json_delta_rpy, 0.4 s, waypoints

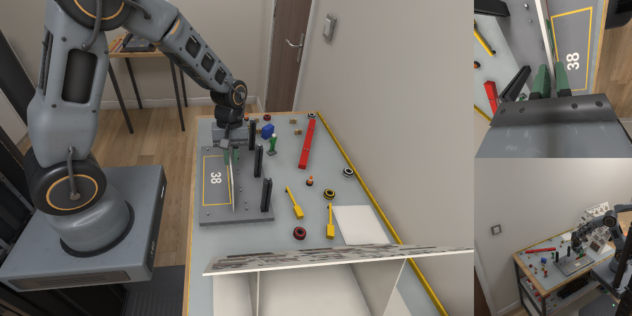R 379 177 135, 0 -22 -98, -100 0 0, 13. Base. Camera 347 -345 609, 7 74 -67, 100 -9 1

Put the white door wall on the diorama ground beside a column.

{"arm": {"position": {"x": -1.0, "y": -64.0, "z": -9.5}, "rotation": {"roll": 12.6, "pitch": 0.2, "yaw": 0.0}}, "base": {"forward": 0.2, "left": 0.0, "turn_left": 0.0}}
